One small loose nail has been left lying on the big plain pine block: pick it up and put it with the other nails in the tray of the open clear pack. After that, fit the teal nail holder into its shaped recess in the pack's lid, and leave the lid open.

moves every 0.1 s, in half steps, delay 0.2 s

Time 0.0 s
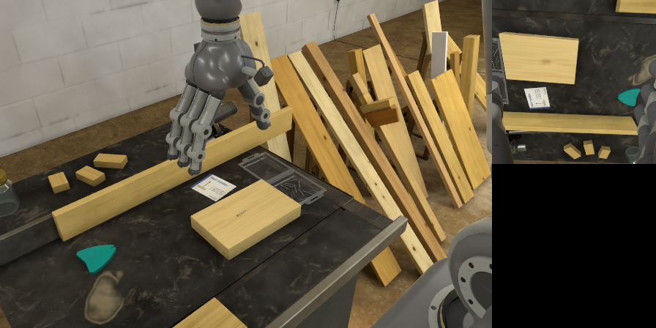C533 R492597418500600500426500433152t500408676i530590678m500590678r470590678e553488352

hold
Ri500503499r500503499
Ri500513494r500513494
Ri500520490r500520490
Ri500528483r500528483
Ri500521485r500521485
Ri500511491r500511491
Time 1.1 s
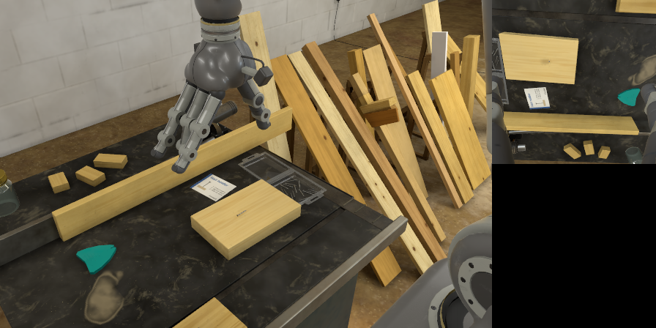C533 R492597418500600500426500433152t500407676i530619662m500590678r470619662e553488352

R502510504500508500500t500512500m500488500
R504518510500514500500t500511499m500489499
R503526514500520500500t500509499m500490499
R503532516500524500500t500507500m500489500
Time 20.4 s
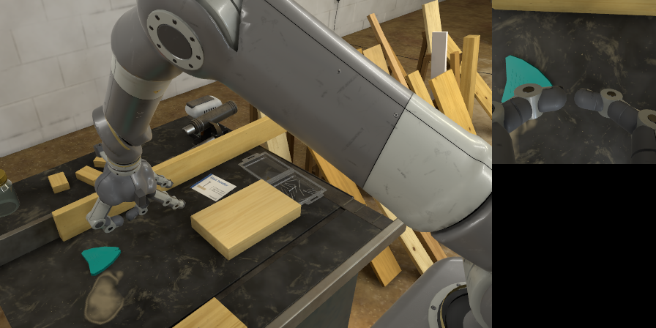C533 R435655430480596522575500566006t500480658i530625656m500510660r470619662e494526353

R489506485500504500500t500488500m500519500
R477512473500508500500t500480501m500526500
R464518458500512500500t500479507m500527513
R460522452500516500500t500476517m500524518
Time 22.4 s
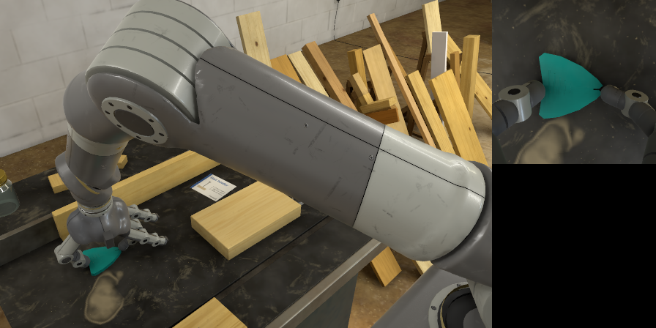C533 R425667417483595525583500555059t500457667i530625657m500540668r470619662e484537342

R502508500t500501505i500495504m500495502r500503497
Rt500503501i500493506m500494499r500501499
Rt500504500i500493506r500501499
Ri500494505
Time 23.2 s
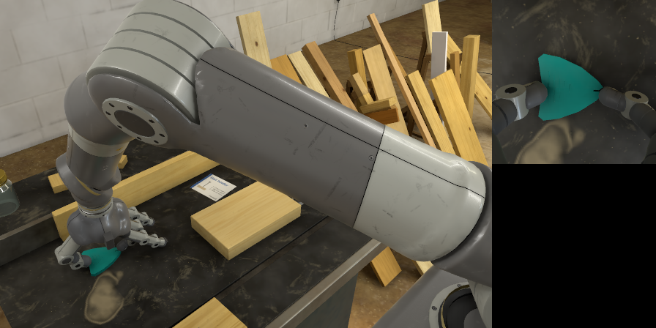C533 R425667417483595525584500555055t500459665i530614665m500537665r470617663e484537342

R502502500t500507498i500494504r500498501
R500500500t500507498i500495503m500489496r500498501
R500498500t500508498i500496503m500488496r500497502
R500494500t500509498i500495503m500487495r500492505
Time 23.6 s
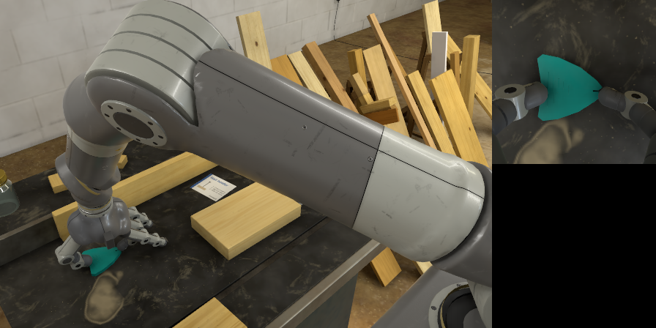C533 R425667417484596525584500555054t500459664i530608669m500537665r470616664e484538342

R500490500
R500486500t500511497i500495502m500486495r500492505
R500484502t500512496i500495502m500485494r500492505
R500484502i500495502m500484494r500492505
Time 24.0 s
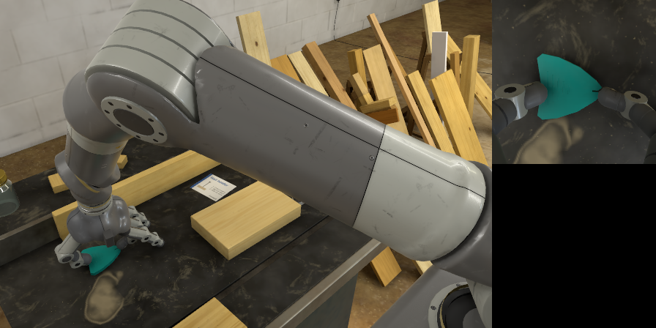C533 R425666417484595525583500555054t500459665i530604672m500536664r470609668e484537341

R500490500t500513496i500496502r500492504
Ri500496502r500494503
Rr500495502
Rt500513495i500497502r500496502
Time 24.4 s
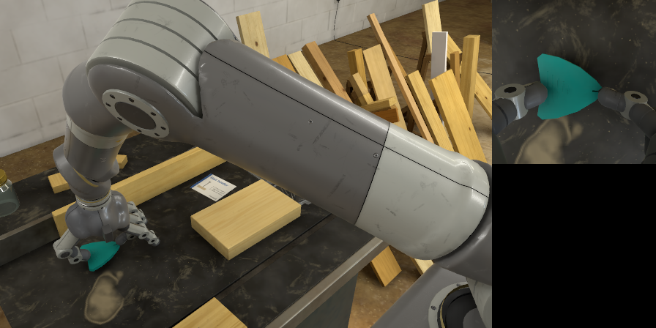C533 R425663417484595525583500555054t500459665i530598674m500536664r470600674e485535341

R500496500
R504482504
R512468511
R533460528
R554460546498498500500
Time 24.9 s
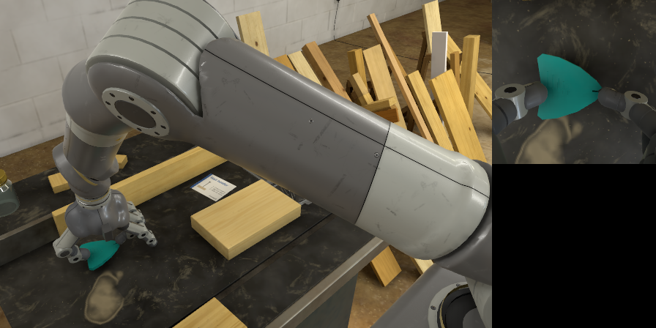C533 R425662418484595525583500555054t500459665i530595676m500536664r470596676e486534341

R569468563
R577480570500498500500
R581488572500498500500
R581494572500498500500
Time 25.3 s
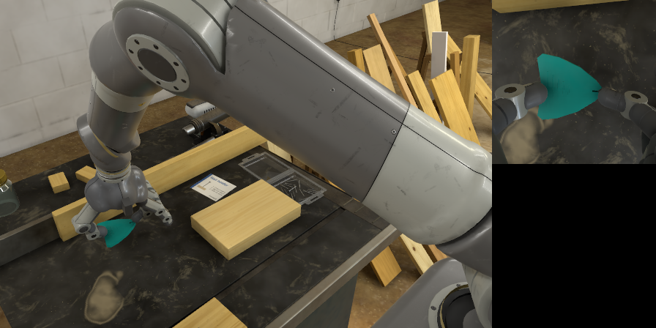C533 R435654427483596524583500556054t500459665i530595676m500536664r470595676e492526347

R583498576500498500500
R583500574498496500500
R583500572
R583500572500498500500
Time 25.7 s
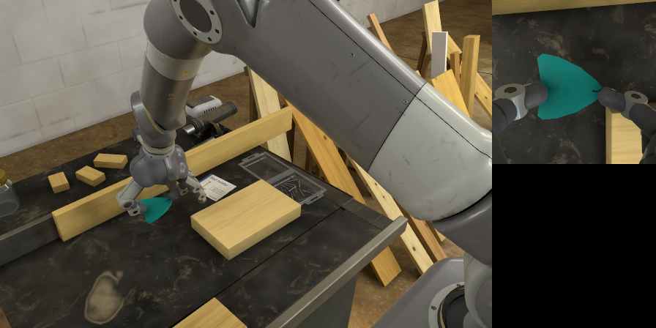C533 R453652443483595524582500557054t500459665i530595676m500536664r470595676e500522360

R581500572
R581498572500498500500
R581500572
R581500574502498500500
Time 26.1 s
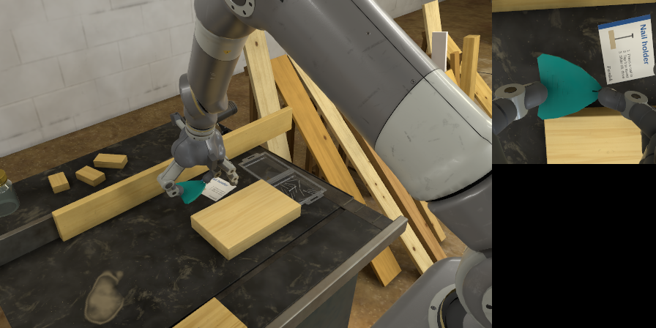C533 R471652459482596524581500559054t500459665i530595676m500536664r470595676e510521374

R579500572502496500500
R581500570
R581500570500498500500
R577502570500498500500
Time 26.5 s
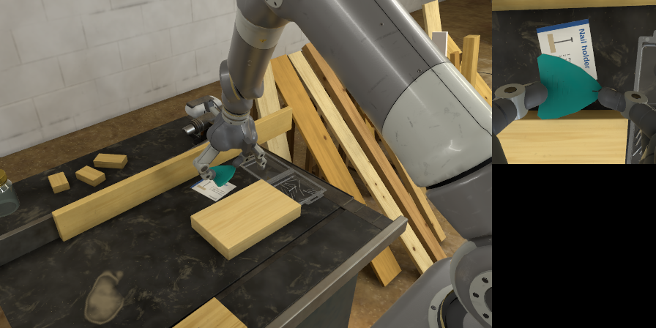C533 R489652475482595524579500561054t500459665i530595676m500536664r470595676e520522386

R573510565500498500500
R567516559
R554524546
R537528534502498500500
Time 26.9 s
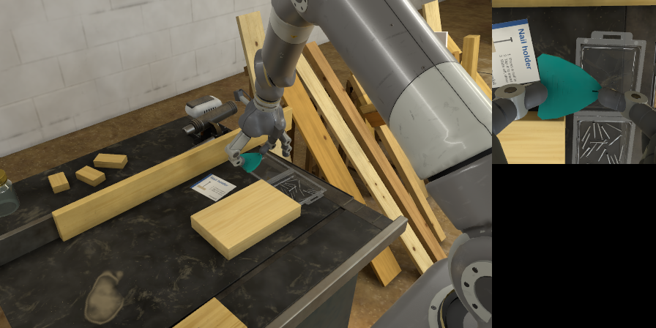C533 R506653491482596523578500562054t500459665i530595676m500536664r470595676e529527397

R519528519
R510522506
R502510502
R500502500
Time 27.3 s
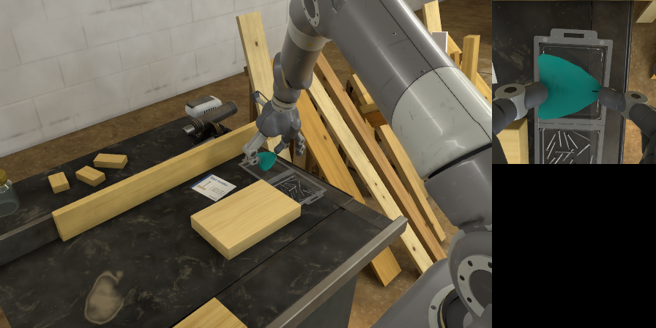C533 R514659499481596523577500563054t500459665i530595676m500536664r470595676e534534404

hold
hold
R498508500
R498514500
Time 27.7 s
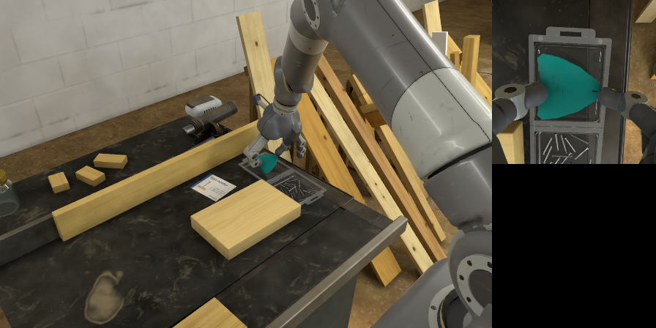C533 R515660499481595523578500563054t500459665i530595676m500536664r470595676e535535404

R498516500
R498514500
R498512500
R498512500
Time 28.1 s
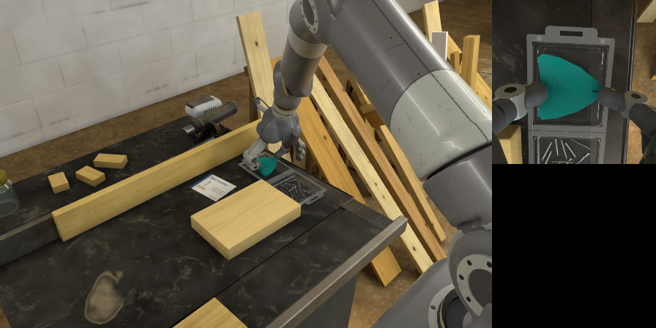C533 R514663499481595523577500563054t500459665i530595676m500536664r470595676e534536405

R500510500
R500506498
hold
R500500500
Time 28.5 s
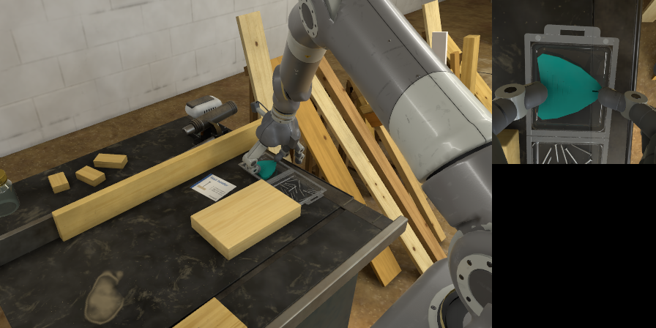C533 R514666499481595523577500563054t500459665i530595676m500536664r470595676e534538406

hold
hold
R500498500t500510496m500488497r500499500
R500496500t500503499m500496499r500499500
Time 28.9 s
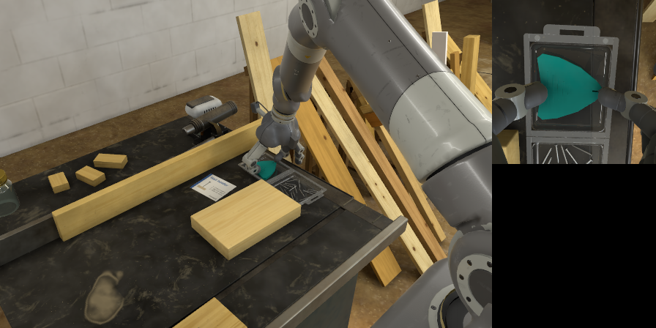C533 R514666499481595523577500563054t500459665i530595676m500536664r470595676e534538406

R500494500t500499501m500501501r500501500
R500492500t500497504m500502504r500501500
R500492498t500497505m500503505
R500490498t500499502i500512494m500503504r500512494
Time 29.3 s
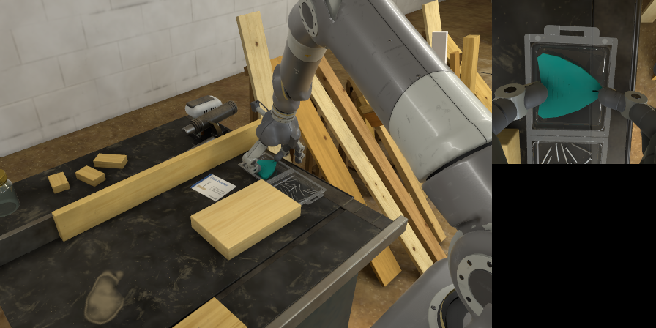C533 R514665499481595523578500563055t500459665i530595676m500537665r470596676e534538406

R500484500i500517491r500517491
R500478500i500520487r500522486
R500474500i500515489m500501500r500516488
R500468500t500500499i500513490r500511491
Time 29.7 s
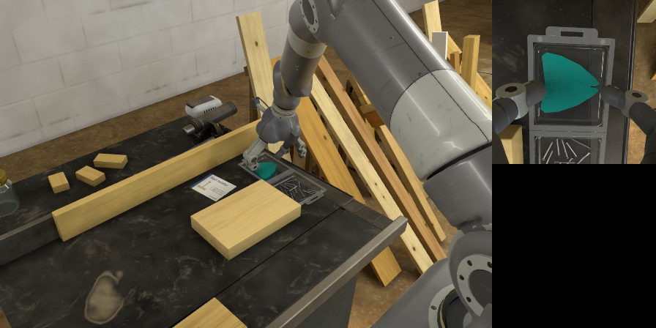C533 R514662499481595523578500563061t500457669i530608670m500540670r470609669e534536405

R500460500r500507494
R500452500498500500500i500506496
R500450500
R500452500i500501499r500501499
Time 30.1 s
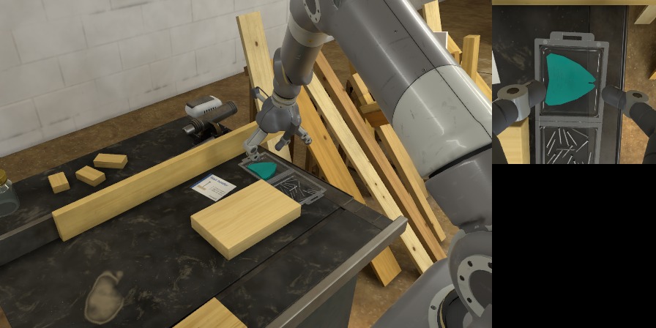C533 R514654499481595523577500563061t500457668i530623659m500541670r470623658e534532402

R500458500
R500464500i500502498
R500474500
R500482500
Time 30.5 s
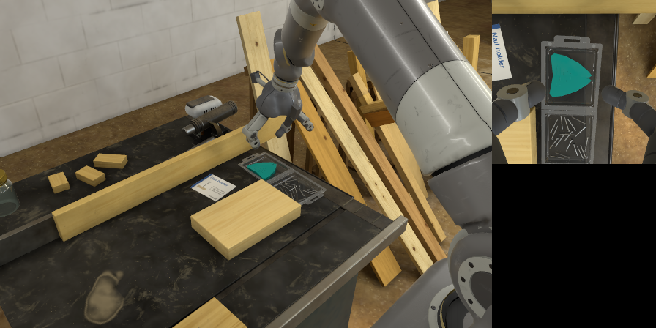C533 R514644499481596523578500563061t500457668i530622659m500541670r470624657e535527399

hold
hold
R500500500
hold
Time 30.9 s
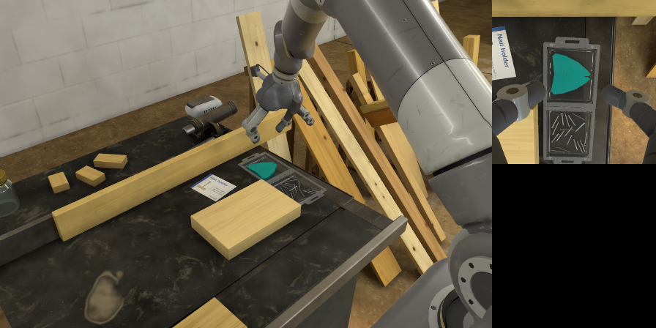C533 R514641499481596523577500563061t500457668i530623659m500541670r470625657e535525398

hold
hold
hold
hold
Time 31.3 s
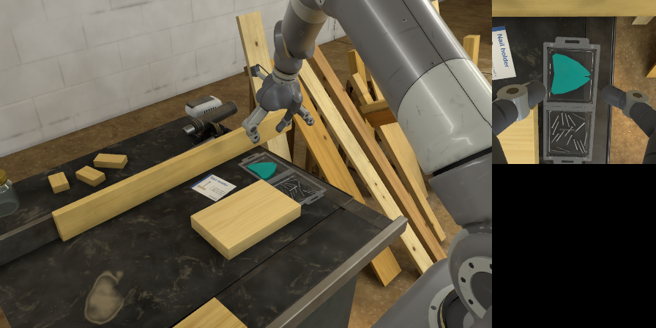C533 R514641499481596523577500563061t500457668i530623659m500541670r470625657e535525398

hold
hold
hold
hold
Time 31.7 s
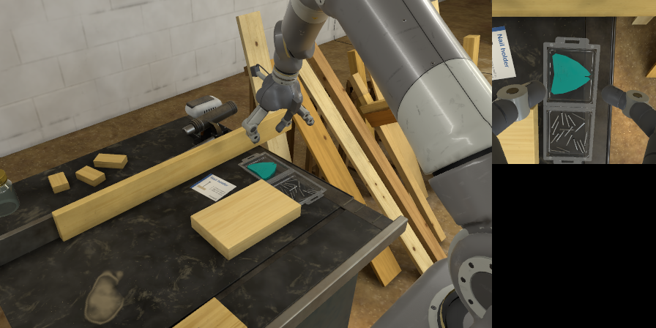C533 R514641499481596523577500563061t500457668i530623659m500541670r470625657e535525398

done
